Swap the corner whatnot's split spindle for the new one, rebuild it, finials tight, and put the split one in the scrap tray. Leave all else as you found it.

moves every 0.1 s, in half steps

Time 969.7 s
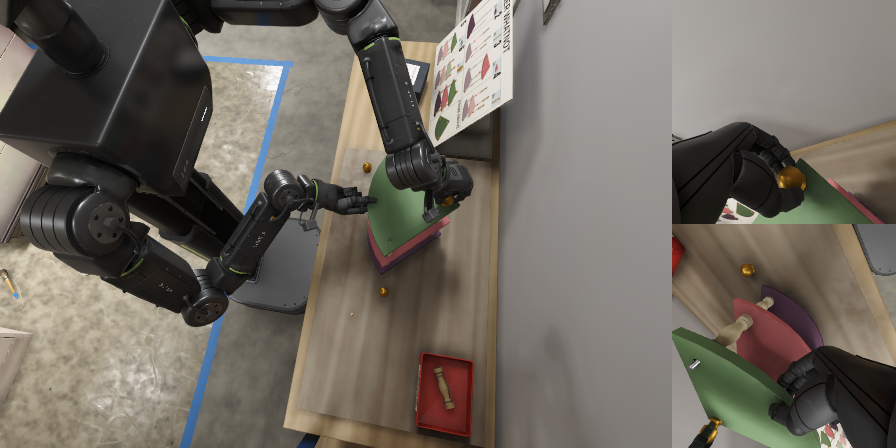C570 R509678327600497508502600508007t513531603i519550605m505551604r491536547l482535543e415680276 L548671324500600500403500477020t513478604i520446605m505445605r492466553l483467548e497599384

L501498502500632500500t500490498m500504499r500500498l501500498
L501498502500640500500t499489497i499507498m500504499r500500498
L500498500498642501500t499487497m500505499r500500498l500500498
L500498500498638499500r500500498l500500498
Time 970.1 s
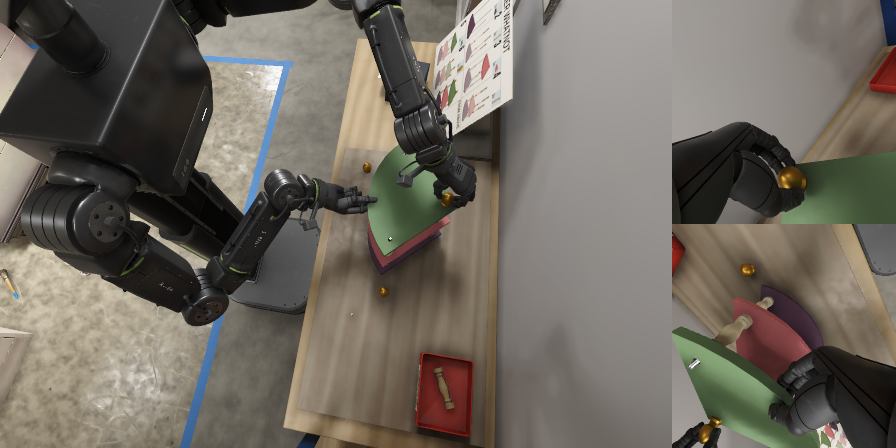C570 R509678327600497508502600508007t513531603i519550605m505551604r491536547l482535543e415680276 L548671324498600501414498550020t513478604i520446605m505446605r492467551l483467546e498600399

L500496500497630497500r500500498
L500496500495624497500r500500498l500500498
L500498500495626497500
L500498500496618499500
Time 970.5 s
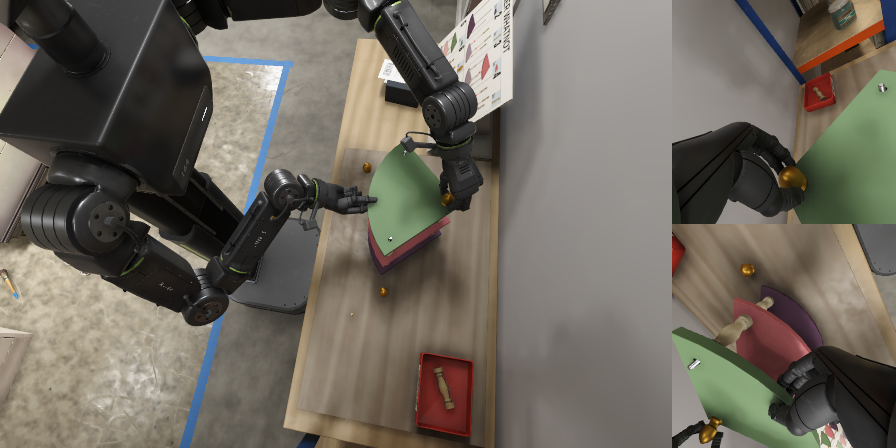C570 R509678327600497508502600508007t513531603i519550605m505551604r491536547l482535543e415680276 L548671324500600502466498594020t514478605i520446605m505446605r492467549l482467544e498608404

L498498501494586500500r500499499l500499499
L496498501496536499500t499492498i499505499m500503499
L497498503498472501500t499498500i500501500m500501500r500500501l500500501e502478514
L495498504500422500500t500501500i500499500m500499500r500501501l500501501
